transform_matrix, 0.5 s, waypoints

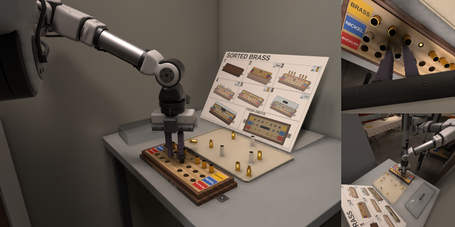R 613 -40 44, 0 0 -100, 34 -94 0, 19. Base. Camera 73 -390 374, 79 52 -32, 53 -84 -6
matrix: 0.939 0.345 0.001 0.613 0.345 -0.939 -0.003 -0.040 -0.001 0.003 -1.000 0.044; gripper: 0.019
base: 0.000 0.000 0.000

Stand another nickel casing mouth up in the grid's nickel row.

matrix: 0.939 0.345 0.002 0.655 0.345 -0.939 -0.004 -0.077 0.001 0.004 -1.000 0.077; gripper: 0.022
